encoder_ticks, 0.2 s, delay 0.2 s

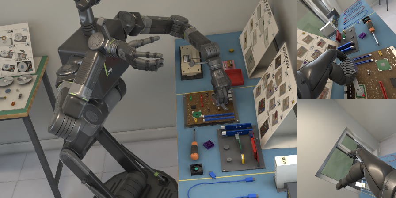R joints 94 62 -43 129 -140 90 -33, 456 -267 651, 87 49 1, 49 -87 -5, 96, tips 15 -12 123, 21 106 124, 4 106 125, -13 107 122, -28 104 102. L joints 45 54 -56 103 70 -54 -8, 465 207 96, 0 -1 -100, -68 73 0, 53, tips 15 -12 125, 24 -79 125, 6 -79 125, -10 -43 56, -22 -41 51. Torso joints 353. Base. Camera 1125 -1438 1435, -43 68 -59, 89 43 -16
3112,2748,1558,3518,453,3067,1677,96,15,-12,123,21,106,124,4,106,125,-13,107,122,-28,104,102,2561,2663,1412,3220,2842,1435,1960,53,15,-12,125,24,-79,125,6,-79,125,-10,-43,56,-22,-41,51,353,0,0,2048

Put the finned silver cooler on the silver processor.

3112,2748,1558,3518,453,3067,1677,96,15,-12,123,21,106,124,4,106,125,-13,107,122,-28,104,102,2563,2669,1413,3216,2864,1434,1930,38,16,-34,122,23,-68,124,6,-69,123,-10,-43,56,-21,-41,52,353,0,0,2048
